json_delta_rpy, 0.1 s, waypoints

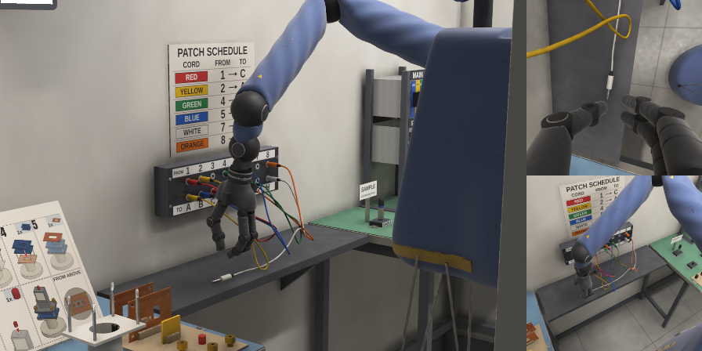R 668 82 924, 20 0 -98, -98 -3 -20, 22, tips 0 -23 177, 15 21 178, -15 21 178. Base. Camera -635 1636 1481, 60 -78 -18, -79 -61 0

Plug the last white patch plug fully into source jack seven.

{"arm": {"position": {"x": 26.2, "y": -17.7, "z": -60.0}, "rotation": {"roll": 0.3, "pitch": 8.6, "yaw": -3.6}, "thumb": {"thumb_x": 0.0, "thumb_y": -0.7, "thumb_z": 0.1}, "index": {"index_x": 0.0, "index_y": -0.5, "index_z": 0.0}, "middle": {"middle_x": 0.0, "middle_y": 0.1, "middle_z": 0.0}}, "base": {"forward": 0.0, "left": 0.1, "turn_left": 0.0}}
